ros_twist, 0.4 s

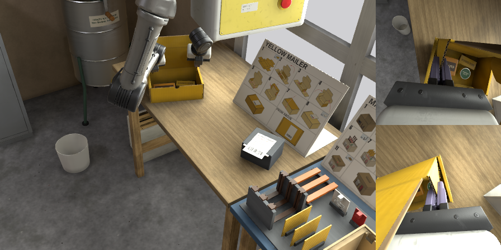R 373 1 157, 47 -13 -87, -34 -94 -5, 2. L 415 192 155, 65 -10 -75, -11 -99 4, 2. Base. Camera -988 568 1059, 71 -27 -65, -35 -93 1

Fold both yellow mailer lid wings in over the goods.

right_twist: {linear: {x: -0.050, y: 0.008, z: -0.036}, angular: {x: -0.13, y: -0.39, z: -0.11}}
right_gripper: {position: 0.000}
left_twist: {linear: {x: -0.024, y: 0.004, z: -0.039}, angular: {x: -0.10, y: -0.41, z: -0.15}}
left_gripper: {position: 0.000}
cmd_vel: {linear: {x: 0.000, y: 0.000}, angular: {z: 0.000}}
